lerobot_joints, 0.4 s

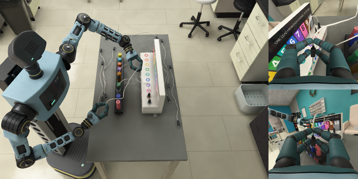R joints -9 22 -45 115 125 -18 -13, 340 107 188, 40 89 19, 91 -37 -20, 0, tips 18 -8 129, 19 8 130, -19 12 131, -19 -13 131. L joints 70 104 -100 96 -4 45 148, 440 449 191, 69 -60 -41, -71 -67 -22, 0, tips 19 7 128, 19 -9 130, -19 -12 131, -19 12 131. Torso joints 731. Base. Camera 728 -473 1306, -19 55 -82, 94 33 0
{"right_j1.pos": -9.0, "right_j2.pos": 22.1, "right_j3.pos": -45.4, "right_j4.pos": 115.3, "right_j5.pos": 125.4, "right_j6.pos": -18.1, "right_j7.pos": -12.7, "right_grip.pos": 0, "right_thumb_x.pos": 18.4, "right_thumb_y.pos": -7.8, "right_thumb_z.pos": 128.8, "right_index_x.pos": 18.6, "right_index_y.pos": 7.8, "right_index_z.pos": 129.6, "right_middle_x.pos": -18.6, "right_middle_y.pos": 11.9, "right_middle_z.pos": 130.6, "right_ring_x.pos": -18.6, "right_ring_y.pos": -12.6, "right_ring_z.pos": 130.9, "left_j1.pos": 70.3, "left_j2.pos": 104.4, "left_j3.pos": -99.6, "left_j4.pos": 96.1, "left_j5.pos": -4.1, "left_j6.pos": 44.8, "left_j7.pos": 148.3, "left_grip.pos": 0, "left_thumb_x.pos": 18.5, "left_thumb_y.pos": 7.2, "left_thumb_z.pos": 128.5, "left_index_x.pos": 18.6, "left_index_y.pos": -8.8, "left_index_z.pos": 129.8, "left_middle_x.pos": -18.6, "left_middle_y.pos": -12.4, "left_middle_z.pos": 130.7, "left_ring_x.pos": -18.6, "left_ring_y.pos": 12.1, "left_ring_z.pos": 131.4, "t1.pos": 731.4, "forward.pos": 0.0, "left.pos": 0.0, "turn_left.pos": 0.0}

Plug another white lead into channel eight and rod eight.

{"right_j1.pos": 2.8, "right_j2.pos": 23.2, "right_j3.pos": -56.7, "right_j4.pos": 112.8, "right_j5.pos": 120.0, "right_j6.pos": -5.4, "right_j7.pos": -5.7, "right_grip.pos": 0, "right_thumb_x.pos": 18.6, "right_thumb_y.pos": 8.9, "right_thumb_z.pos": 119.9, "right_index_x.pos": 18.6, "right_index_y.pos": -18.9, "right_index_z.pos": 112.2, "right_middle_x.pos": -18.6, "right_middle_y.pos": -19.2, "right_middle_z.pos": 111.6, "right_ring_x.pos": -18.6, "right_ring_y.pos": 19.4, "right_ring_z.pos": 111.9, "left_j1.pos": 71.7, "left_j2.pos": 93.0, "left_j3.pos": -108.3, "left_j4.pos": 90.7, "left_j5.pos": 17.9, "left_j6.pos": 43.9, "left_j7.pos": 137.2, "left_grip.pos": 0, "left_thumb_x.pos": 18.6, "left_thumb_y.pos": -7.5, "left_thumb_z.pos": 120.7, "left_index_x.pos": 18.6, "left_index_y.pos": 17.1, "left_index_z.pos": 114.1, "left_middle_x.pos": -18.6, "left_middle_y.pos": 17.6, "left_middle_z.pos": 112.8, "left_ring_x.pos": -18.6, "left_ring_y.pos": -19.9, "left_ring_z.pos": 112.4, "t1.pos": 731.5, "forward.pos": 0.0, "left.pos": 0.0, "turn_left.pos": 0.0}
